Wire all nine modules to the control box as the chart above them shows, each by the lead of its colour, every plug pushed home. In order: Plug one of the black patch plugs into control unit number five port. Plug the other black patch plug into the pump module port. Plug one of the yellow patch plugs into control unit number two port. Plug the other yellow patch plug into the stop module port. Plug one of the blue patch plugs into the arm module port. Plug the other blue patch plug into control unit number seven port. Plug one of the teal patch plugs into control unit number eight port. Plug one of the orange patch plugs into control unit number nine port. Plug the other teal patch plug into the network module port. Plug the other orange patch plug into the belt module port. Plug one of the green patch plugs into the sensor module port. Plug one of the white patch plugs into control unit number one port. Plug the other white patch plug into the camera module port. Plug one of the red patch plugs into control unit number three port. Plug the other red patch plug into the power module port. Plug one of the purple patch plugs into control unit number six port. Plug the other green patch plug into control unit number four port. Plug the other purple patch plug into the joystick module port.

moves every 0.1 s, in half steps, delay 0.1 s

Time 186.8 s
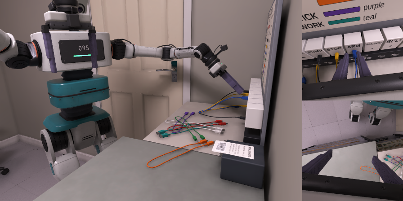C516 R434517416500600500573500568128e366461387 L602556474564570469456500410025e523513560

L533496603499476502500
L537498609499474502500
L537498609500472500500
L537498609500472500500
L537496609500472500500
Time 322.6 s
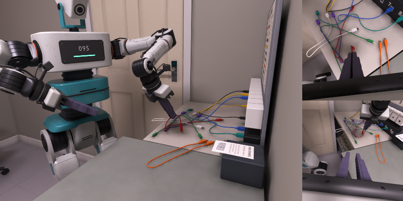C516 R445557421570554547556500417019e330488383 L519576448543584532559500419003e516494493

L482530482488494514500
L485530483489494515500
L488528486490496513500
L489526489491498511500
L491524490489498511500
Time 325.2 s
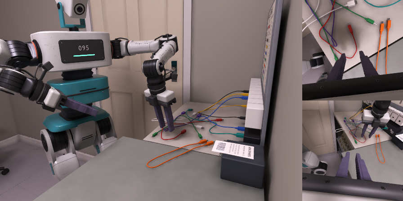C516 R445557421570554547556500417019e330488383 L513583440520597516563500422044e520500498

L500490500
hold
hold
L523502492508504492494
L546500483513506484484
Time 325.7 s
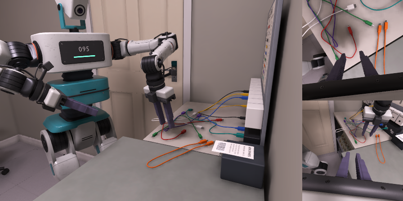C516 R445557421570554547556500417019e330488383 L513581439522596517562500422044e520498498

L564500472516508478500
L576500469518510473483
L580500469521512472500
L582504469519512471500
L592512471516512472500e456526449
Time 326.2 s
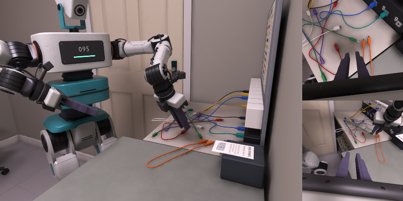C516 R445557421570554547556500417019e330488383 L532581432545584530555501417019e511501484

L598520474513514475500
L585518477510512480500
L563516485508510486500
L534508491502508490500
L512504496500504496500
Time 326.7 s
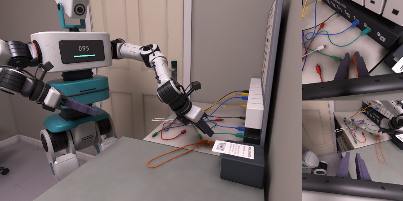C516 R445557421570554547556500417019e330488383 L553585426561571534547501412019e499511473

L503500499
hold
L502502501
L515514506
L528528512
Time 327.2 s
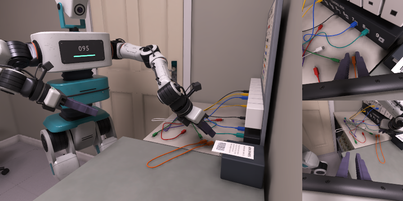C516 R445557421570554547556500417019e330488383 L554586426563571533546500411019e499512473

L525532513500498500500
L517530507
L506526502
L498524499
L493516495
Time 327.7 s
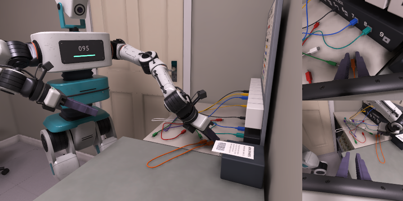C516 R445557421570554547556500417019e330488383 L559594428562571534547500412019e497518473

L488504493
L486500492
L486502492
L486502492
L484502491
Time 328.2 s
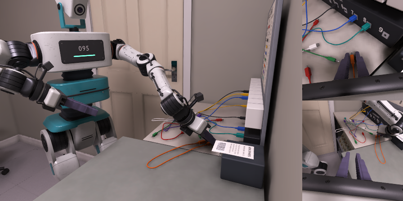C516 R445557421570554547556500417019e330488383 L556595426562570534547500412019e494520471

hold
L496504498
hold
L500504500500500500481
hold
hold
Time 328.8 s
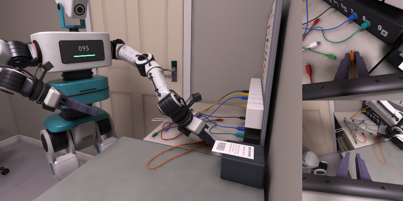C516 R445557421570554547556500417019e330488383 L554595425563570534547500412019e493521470

hold
hold
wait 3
L501496498500508500500
L501488498499516502500
L503482499499518502500e546452526
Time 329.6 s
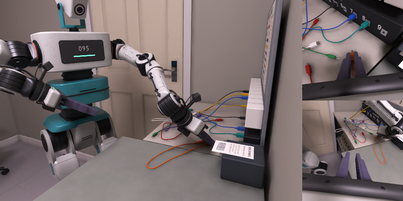C516 R445557421570554547556500417019e330488383 L554595425564570532545500411011e495519471

L502480496499518502500
L504482495500518500500
L509486495500518500500
L509492493500518500500
L508494490500518500500
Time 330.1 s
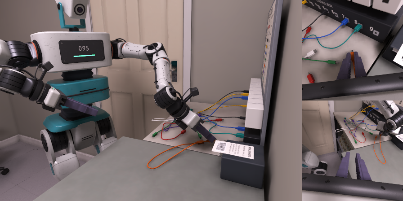C516 R445557421570554547556500417019e330488383 L555590424568571520528500404011e505509478

L510496491500520500500
L510496491500520500500e523498527
L513496490500520500500
L513498490500520500500
L515496489501520498500
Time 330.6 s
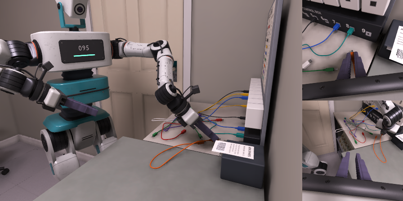C516 R445557421570554547556500417019e330488383 L558589421570571505507500400011e511506485

L514498488501520498500
L513498490500520500500
L511496489500520500500
L513496490500520500500
L511498489500520500500
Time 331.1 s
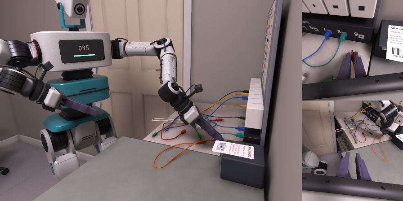C516 R445557421570554547556500417019e330488383 L562588418571570492488501401011e515504490

L513496490498520499500
L511498489500520500500e515506530
L513498490500520500500
L511498489500520500500
L511494489500520500500
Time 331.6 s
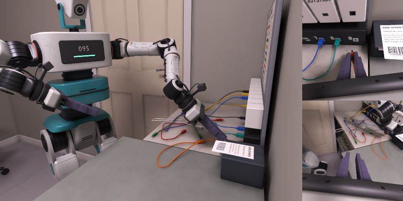C516 R445557421570554547556500417019e330488383 L565588416568570480471500404011e519505495

L508498490500520500500
L510498491498518499500
L515498491498514499500
L522498488500508500500
L527500487
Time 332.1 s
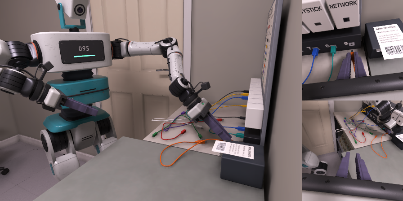C516 R445557421570554547556500417019e330488383 L568586413564570468455500411011e521504501

L517500490
hold
hold
hold
hold
L504498500
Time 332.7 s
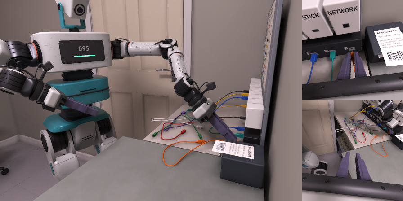C516 R445557421570554547556500417019e330488383 L571586411564570467454500411011e521505499

L508498497
L509500495
L509500495
L510500496
L510500496
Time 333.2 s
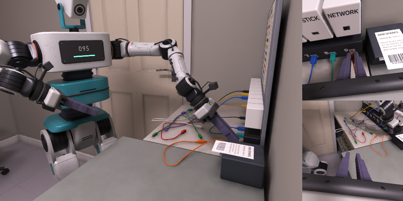C516 R445557421570554547556500417019e330488383 L573586410563570467454500411011e520505498

L513500495
L516500494
L518500492
L519500491
L518500492e496498490
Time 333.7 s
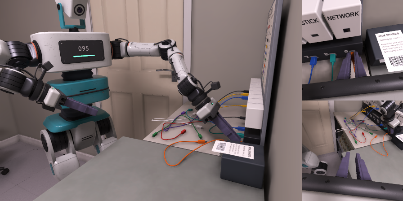C516 R444557421570554547556499417019e330488383 L574586409563571468454500411011e520506498

L501502498500500500500e499498502
L503500499e502506505
Le500502504
hold
L503500499499500497500
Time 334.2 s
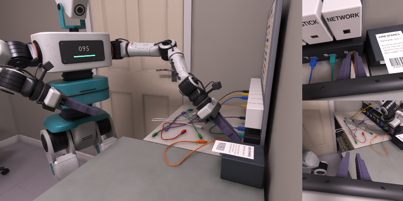C516 R445557421570554547556500417019e330488383 L575586409563571468454500411011e520506497

hold
hold
L503500499498500499510
hold
hold
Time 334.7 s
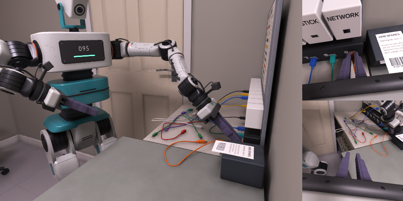C516 R445557421570554547556500417019e330488383 L575586409563570468454500411011e520506497

hold
hold
hold
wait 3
L501500503
hold
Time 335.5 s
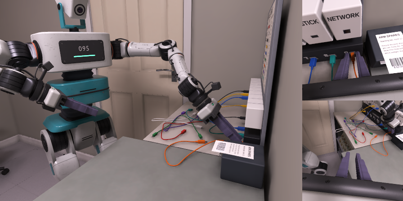C516 R445557421570554547556500417019e330488383 L575586409563570467454500411021e520506497

hold
hold
L484480508
L466460518502500501500
L456454532502494501500
L453460545499486502503
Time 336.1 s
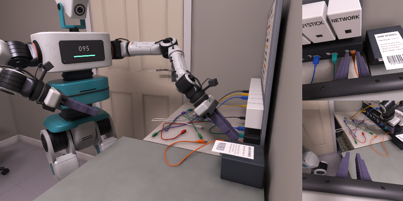C516 R445557421570554547556500417019e330488383 L570581412564570468455500411021e522501503

L444464561499480502500e511462537
L438464576502478501505e508458534
L438466587502476501500e507464535
L444472592502474501500
L460482590502470501500
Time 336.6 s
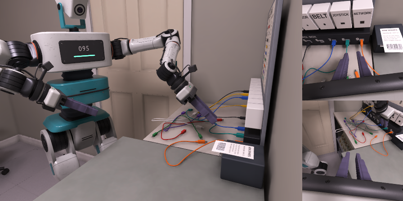C516 R445557421570554547556500417019e330488383 L556572429568571478470499405026e524493511

L474490587500466500500
L482500590502464501500e504498517
L488504595502462501500e504496521
L493506599502462501500e505502528
L494508602502462501500e506506533
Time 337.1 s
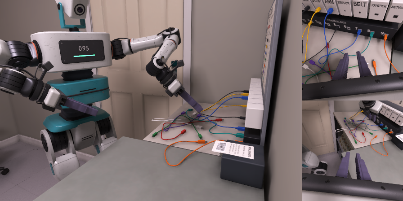C516 R445557421570554547556500417019e330488383 L549569457571571502504499400026e527491520

L494508604500462500500e505510535
L492508603501462498500e506510542
L492510603502462501500e503510538
L493510599502462501500
L495510589502462501500
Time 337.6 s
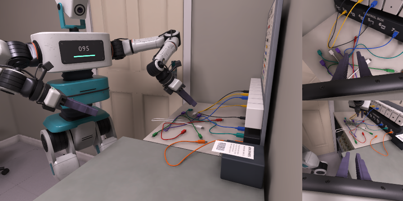C516 R445557421570554547556500417019e330488383 L548571482566571525535499406026e528493530

L498514584502464501500
L504522588500470500500
L511530598500478500500
L517538600502482501500e489516573
L520542593502482501500e487516568
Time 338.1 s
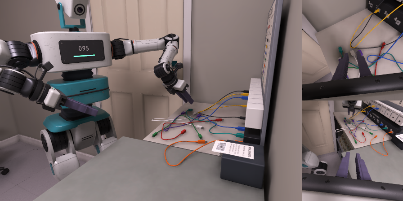C516 R445557421570554547556500417019e330488383 L548577508556571543561500421026e528498545

L519534575501486498500e486524559
L514526556501490498500e488522545
L507514529500494500500
hold
hold
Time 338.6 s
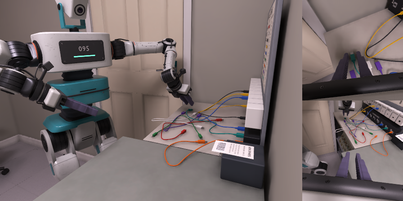C516 R445557421570554547556500417019e330488383 L553585526550571550570500429026e524503559

L500500500
hold
L501506503496496505500
L501512503491492507500
L503516503490492509500
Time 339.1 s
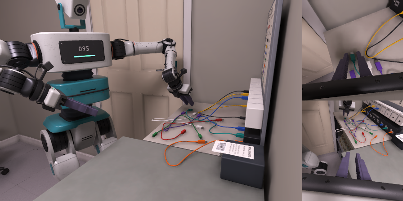C516 R445557421570554547556500417019e330488383 L553586526548573549572500430026e524503560

L503518503489492511500
L502516505489492511500
L502516505489492511500
L503518503491494507500
L503518503494496504500
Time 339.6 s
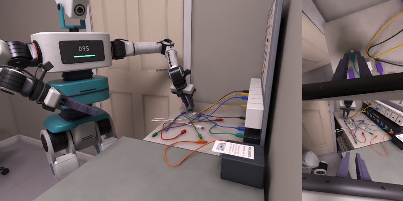C516 R445557421570554547556500417019e330488383 L554591528536582544577500437026e522504565

L503520503
L505520504
L503512503
hold
hold
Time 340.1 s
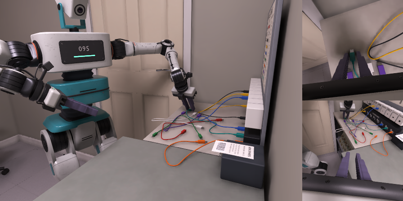C516 R445557421570554547556500417019e330488383 L555595528535583544578500437026e522504565

L500500500500500500474
hold
hold
hold
hold
hold
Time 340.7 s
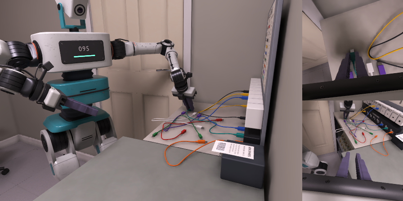C516 R445557421570554547556500417019e330488383 L554595528535583544578500437015e522504565

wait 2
L496474494503506497500
L495450487507514494500
L496448483507518494500
L497454481505520493500
L496452474505528493500
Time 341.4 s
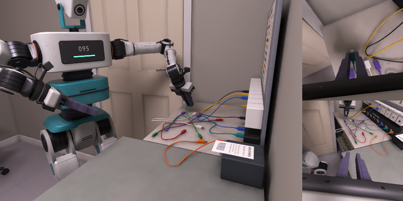C516 R445557421570554547556500417019e330488383 L553584525544579541569499427015e521503567

L497448466506534492500
L496446464506534492500
L494444463506534492500
L494446458506534492500
L496450453505536493500
